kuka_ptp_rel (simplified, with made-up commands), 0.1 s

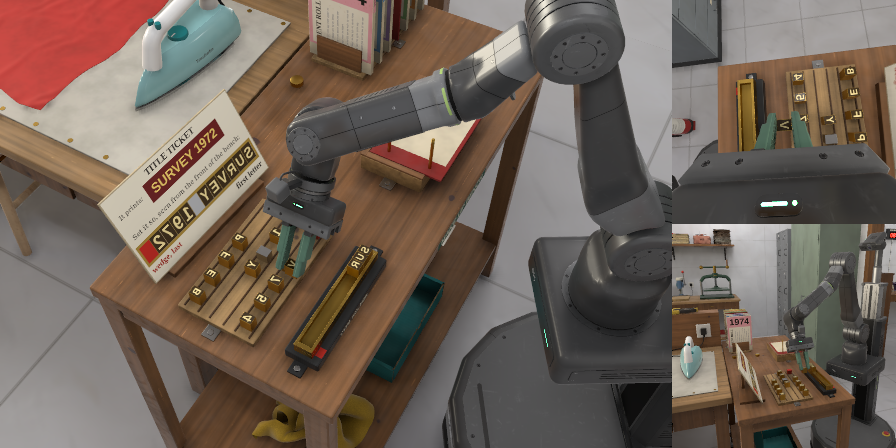R joints 3 33 82 35 56 101, 596 29 92, 25 47 -85, 86 -52 -4, 20. Torso joints 361. Base. Camera 533 725 1124, -1 -60 -80, -100 2 -1

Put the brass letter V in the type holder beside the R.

PTP_REL {A1 0.51, A2 -1.69, A3 3.11, A4 0.80, A5 -0.37, A6 -1.11}
GRIP(12.2)
